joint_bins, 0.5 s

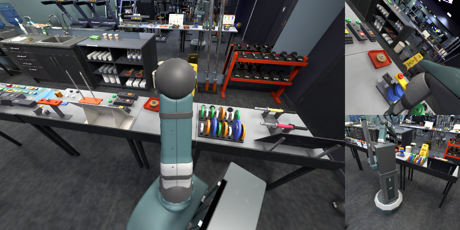R joints 50 18 111 14 0, 428 -413 1081, 0 0 -100, 65 -76 0, 69, tips 15 -12 123, 16 101 125, 7 43 74. Torso joints 688. Base. Head -52 46. Camera -10 109 1641, 43 -55 -72, -79 -62 0

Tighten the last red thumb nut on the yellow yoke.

done
